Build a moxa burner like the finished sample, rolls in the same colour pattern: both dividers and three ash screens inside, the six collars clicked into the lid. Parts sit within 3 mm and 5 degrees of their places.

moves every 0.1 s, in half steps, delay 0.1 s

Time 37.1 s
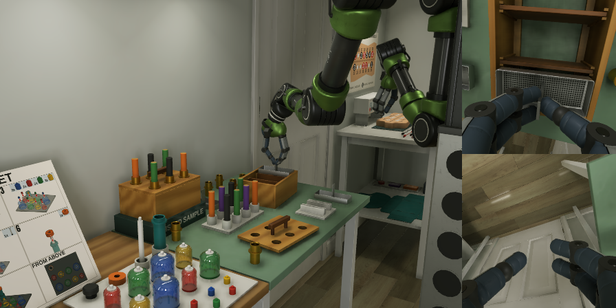C515 R639568676487596524423506437025t500478645i512520646m488521647e648568584 L540610656510599494413511548000t500509645i512493646m488493646e561548565

hold
L500514498
L502532498
L502552498
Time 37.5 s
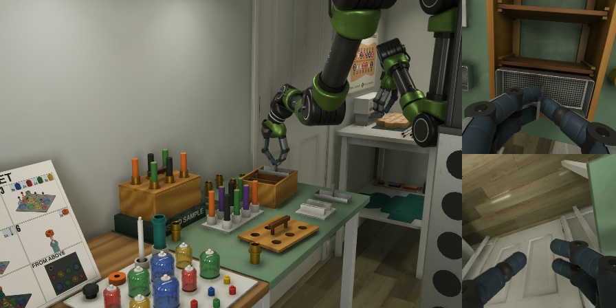C515 R639568676487596524423506437025t500478645i512520646m488521647e648568584 L540612656510599494413511548000t500509645i512493646m488493646e561548565

L501560496
L499558496
L499550496
L499532496
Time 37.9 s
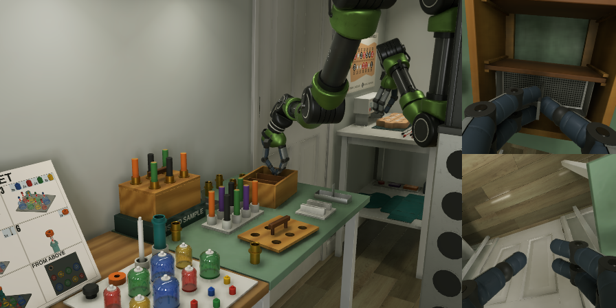C515 R639568676487596524423506437025t500478645i512520646m488521647e648568584 L540620656510599494413511548000t500509645i512493646m488493646e561547566

hold
hold
hold
hold
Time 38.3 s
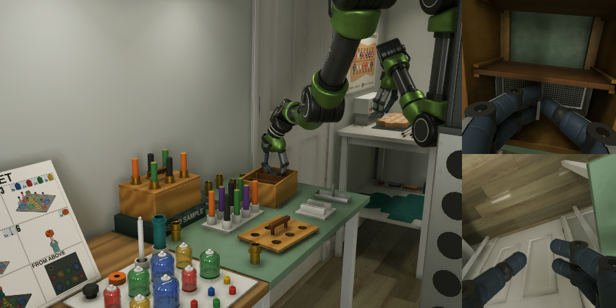C515 R639568676487596524423506437025t500478645i512520646m488521647e648568584 L540624656510599494413511548000t500509645i512493646m488493646e561547567

L502500498t500495498i500504498m500504498
L502502498t500501500i500501500m500501500
Lt500502500i500498500m500498500
Lt500503500i500497500m500497500
Lt500503500i500496500m500496500
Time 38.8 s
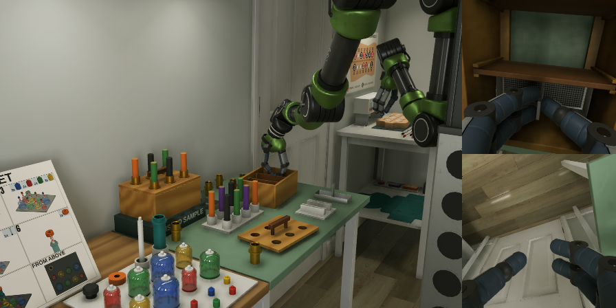C515 R639568676487596524423506437025t500478645i512520646m488521647e648568584 L540624656509599494413511548001t500510645i512493647m488493647e561547567

Lt500505500i500494500m500494500
Lt500504500
hold
L500494498
